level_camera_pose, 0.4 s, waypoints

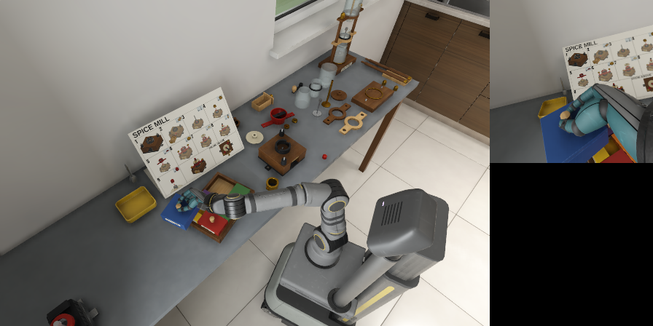R -228 842 481, -81 53 -25, -29 0 96, 6, tips 13 26 104, 13 52 105, 6 38 52. Base. Camera 1856, -1 79 62, 100 1 0
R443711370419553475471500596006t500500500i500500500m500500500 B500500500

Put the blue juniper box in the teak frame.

R459710393418554481477499597000t500508498i501492498m500500501
